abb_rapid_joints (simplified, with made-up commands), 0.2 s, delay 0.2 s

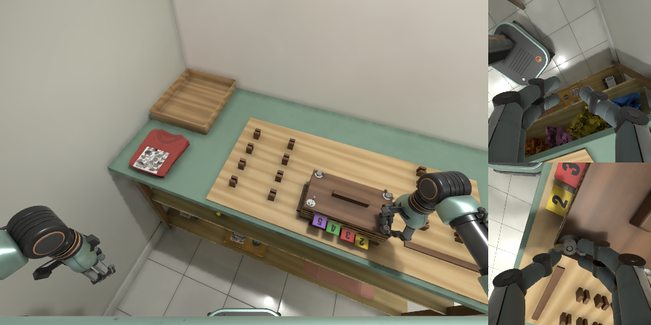R joints -7 42 99 42 -90 0, 389 -439 943, 0 0 -100, 99 10 0, 19, tips 0 -19 146, 12 17 146, -12 18 147. L joints -35 65 130 49 -78 -105, 273 363 989, 0 0 -100, 79 61 0, 23, tips 0 21 146, 12 -19 147, -12 -20 147. Torso joints 890. Base. Head 0 54. Camera 125 1 1641, 58 0 -81, 0 -100 0
T_ROB_R: MoveAbsJ [-6.7,42.2,99.1,41.9,-90.2,0.3], v10, fine, tool0;
T_ROB_R: g_MoveTo 19.0;
T_ROB_R: Set_thumb [0.0,-18.7,145.8];
T_ROB_R: Set_index [11.5,17.2,146.3];
T_ROB_R: Set_middle [-11.5,17.6,147.0];
T_ROB_L: MoveAbsJ [-35.3,64.8,130.5,49.3,-77.5,-105.4], v10, fine, tool0;
T_ROB_L: g_MoveTo 23.1;
T_ROB_L: Set_thumb [0.0,20.8,145.7];
T_ROB_L: Set_index [11.5,-19.0,146.9];
T_ROB_L: Set_middle [-11.5,-19.7,146.9];
Set_torso [889.6];
Set_base [0.0,0.0,0.0];
Set_head [0.0,54.4];

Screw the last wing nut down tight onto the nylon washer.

T_ROB_R: MoveAbsJ [-7.0,42.4,99.3,42.2,-90.1,16.8], v10, fine, tool0;
T_ROB_R: g_MoveTo 17.7;
T_ROB_R: Set_thumb [0.0,-17.9,146.0];
T_ROB_R: Set_index [11.5,16.5,146.7];
T_ROB_R: Set_middle [-11.5,17.5,147.1];
T_ROB_L: MoveAbsJ [-35.3,64.8,130.5,49.2,-77.6,-105.4], v10, fine, tool0;
T_ROB_L: g_MoveTo 23.2;
T_ROB_L: Set_thumb [0.0,20.5,145.7];
T_ROB_L: Set_index [11.5,-19.1,146.9];
T_ROB_L: Set_middle [-11.5,-19.6,147.0];
Set_base [-0.1,-0.2,0.0];
